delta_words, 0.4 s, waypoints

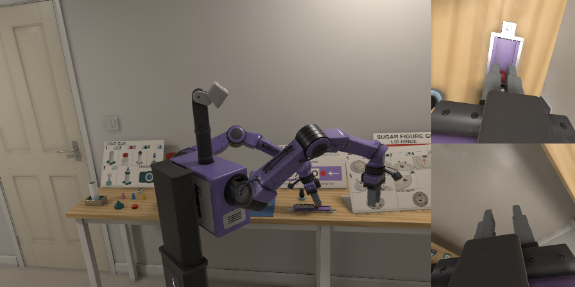R 567 670 1243, 0 100 0, 70 0 71, 31. L 420 794 1507, 34 94 -7, -22 0 -98, 12. Base. Camera 837, -3 29 96, 100 9 0

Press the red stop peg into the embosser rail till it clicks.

R right 1 down 1 tipaway 0 L down 14 tipaway 0 close 12 B500500500
